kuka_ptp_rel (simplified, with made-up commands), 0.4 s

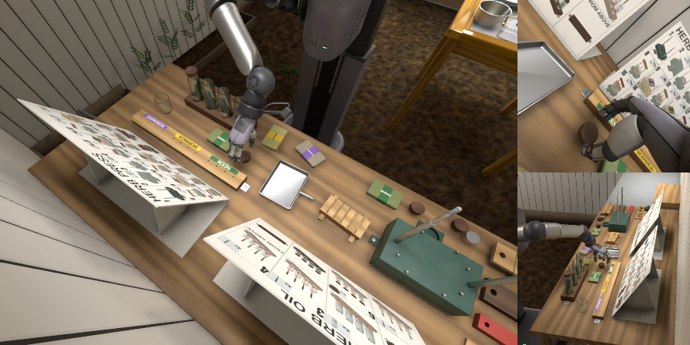R joints 115 21 58 98 71 56 -93, 554 12 47, 0 0 -100, 100 0 0, 51, tips 13 7 105, 20 70 105, 5 71 105, -8 34 56. Torso joints 659. Base. Camera 863 277 652, -40 -28 -87, -58 82 0

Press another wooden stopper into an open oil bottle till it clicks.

PTP_REL {A1 -2.56, A2 -0.22, A3 -0.29, A4 -0.27, A5 -3.03, A6 -0.43, A7 1.75}
GRIP(51.0)
